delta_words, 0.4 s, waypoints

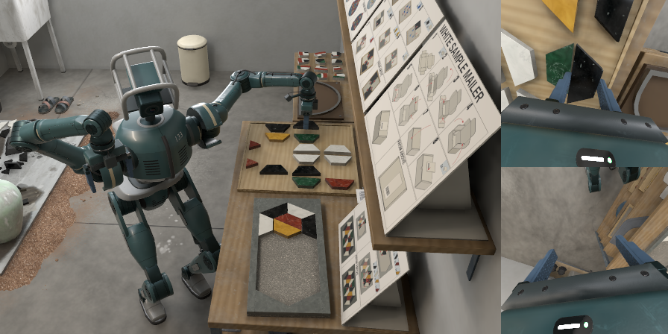R -447 970 1193, 0 100 0, 82 0 57, 110. L 214 1225 1882, 0 100 -1, 14 1 99, 48. Base. Camera 2130, -2 61 79, 100 3 0

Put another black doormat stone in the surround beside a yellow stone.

R right 0 L left 35 up 9 near 154 cw 6 close 10 B500500500
